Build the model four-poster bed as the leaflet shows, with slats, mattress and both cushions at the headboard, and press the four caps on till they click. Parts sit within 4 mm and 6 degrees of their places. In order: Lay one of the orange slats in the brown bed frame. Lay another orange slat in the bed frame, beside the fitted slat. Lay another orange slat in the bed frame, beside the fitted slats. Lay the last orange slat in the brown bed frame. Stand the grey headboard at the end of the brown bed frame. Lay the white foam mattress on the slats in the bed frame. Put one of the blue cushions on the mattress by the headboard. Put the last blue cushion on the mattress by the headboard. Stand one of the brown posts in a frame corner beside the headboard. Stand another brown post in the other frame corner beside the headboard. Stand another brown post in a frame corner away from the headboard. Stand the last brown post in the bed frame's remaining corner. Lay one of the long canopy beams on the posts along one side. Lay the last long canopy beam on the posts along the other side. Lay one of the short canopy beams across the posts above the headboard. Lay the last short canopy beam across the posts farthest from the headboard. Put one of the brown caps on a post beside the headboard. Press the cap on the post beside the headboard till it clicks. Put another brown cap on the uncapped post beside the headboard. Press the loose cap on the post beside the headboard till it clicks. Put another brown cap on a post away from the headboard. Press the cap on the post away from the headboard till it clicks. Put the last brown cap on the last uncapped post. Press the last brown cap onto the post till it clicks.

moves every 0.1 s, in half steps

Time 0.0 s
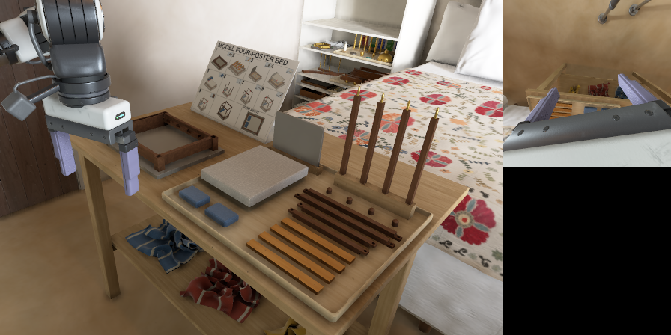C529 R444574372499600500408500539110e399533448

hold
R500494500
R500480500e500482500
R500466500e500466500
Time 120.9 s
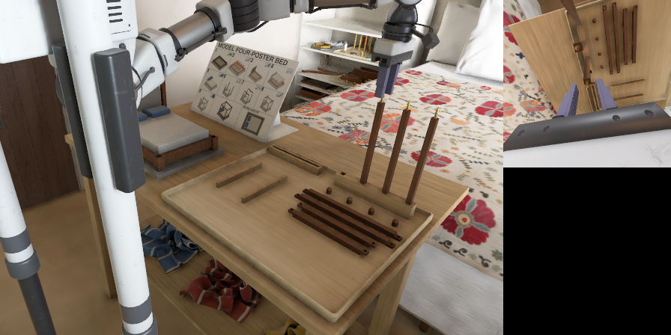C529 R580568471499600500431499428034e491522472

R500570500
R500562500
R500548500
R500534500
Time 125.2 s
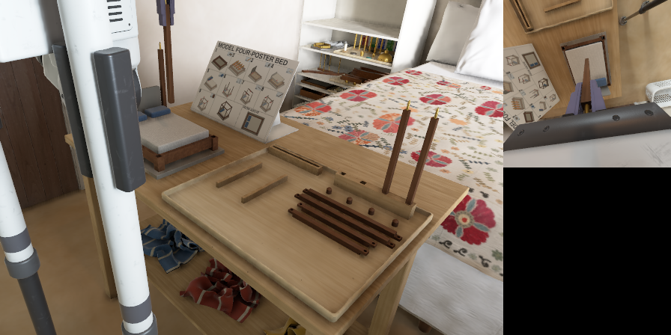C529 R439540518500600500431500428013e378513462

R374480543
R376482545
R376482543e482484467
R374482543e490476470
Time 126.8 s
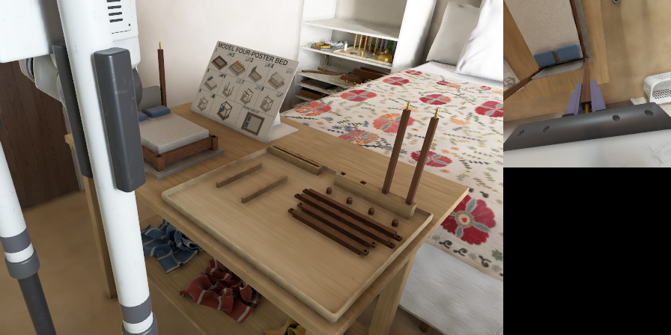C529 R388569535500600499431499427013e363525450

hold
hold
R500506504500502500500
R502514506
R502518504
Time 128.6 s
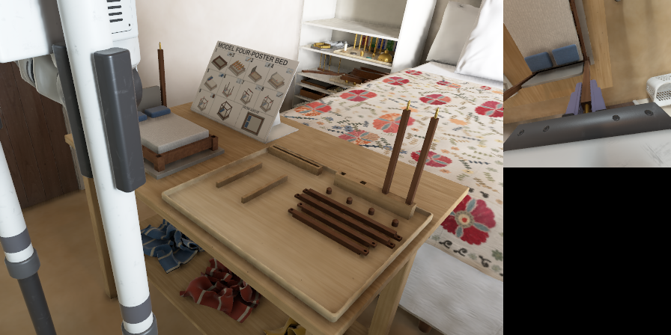C529 R389582536500600499431499428013e362531451

hold
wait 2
R498500498
hold
hold
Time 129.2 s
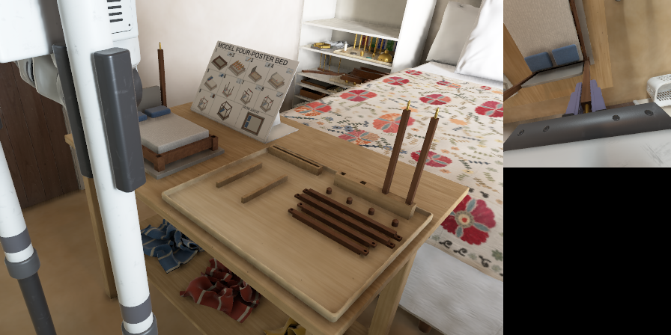C529 R388582536500600500431500428013e361532450

hold
R500500500500500500521
hold
hold
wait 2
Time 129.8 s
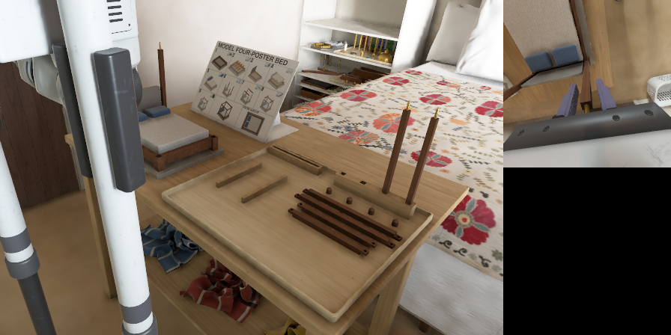C529 R388582536500600500431500428034e361532450

hold
hold
hold
R500472500
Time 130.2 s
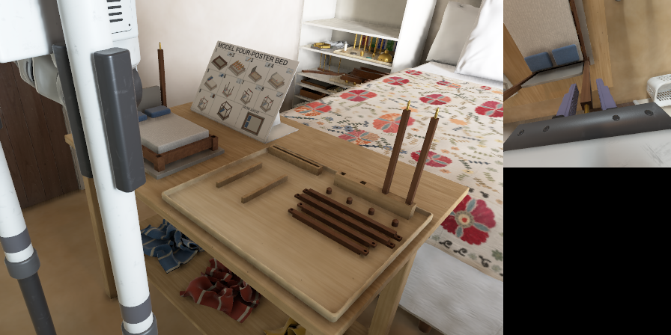C529 R388582536500600500431500428034e361532450

R500440498
R504408498
R514398495
R541412486
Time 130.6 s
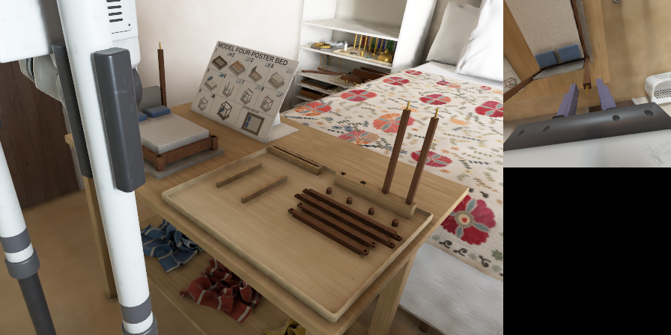C529 R389566536500600500431500428034e364524450

R569442474
R596472463
R614492456
R624502453
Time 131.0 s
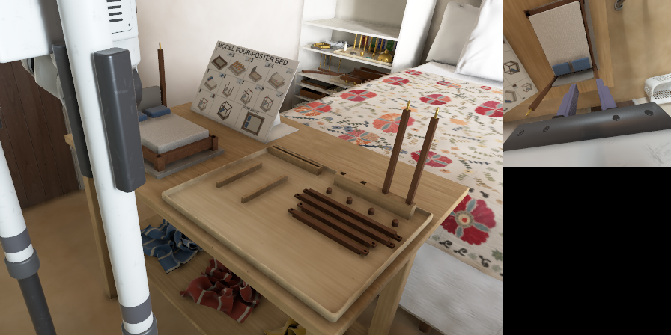C529 R408558529500600500431500428034e366518451

R624504453
R626502453
R626502453e532476526
R626502453
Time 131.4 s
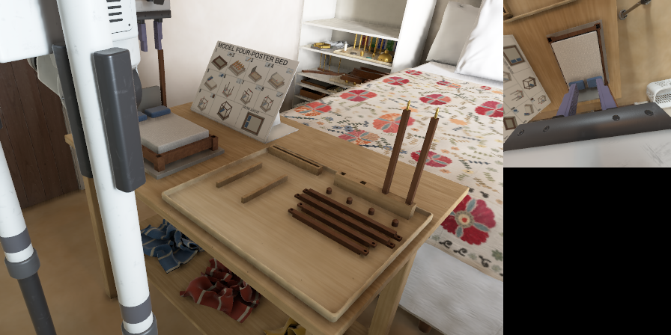C529 R433558519499600500431500428034e371514455

R624502453
R624502453e549492547
R624502453e555510559
R626502453e563506561
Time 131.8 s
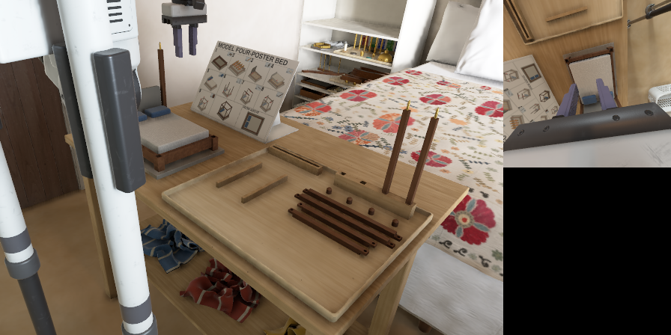C529 R459558509499600500431499428034e381512465

R626502453
R624502453e581504558
R624502453e589514559
R624502453
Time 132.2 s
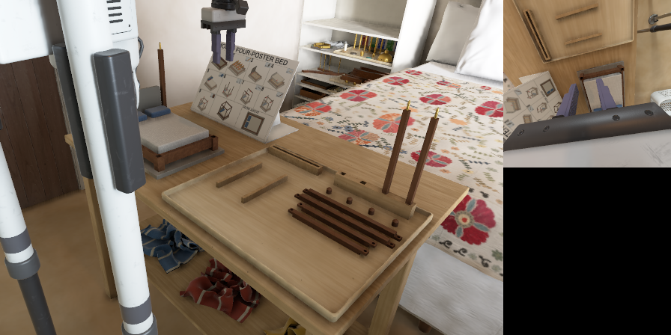C529 R485559500499600500431499428034e399513478

R624502453
R624500453e608508540
R624500453e614518538
R624502453e618510526
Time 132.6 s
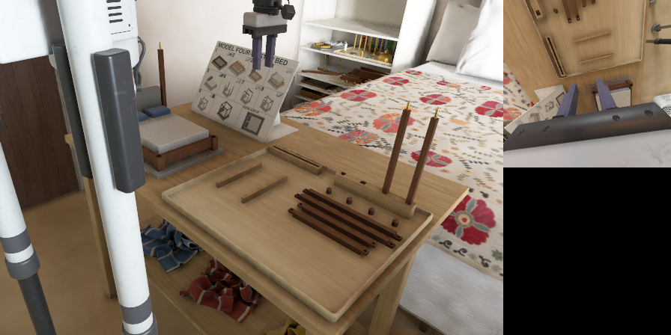C529 R511559490499600500431499428034e422513486

R624502453
R624500453502500498500
R624500453
R624500453
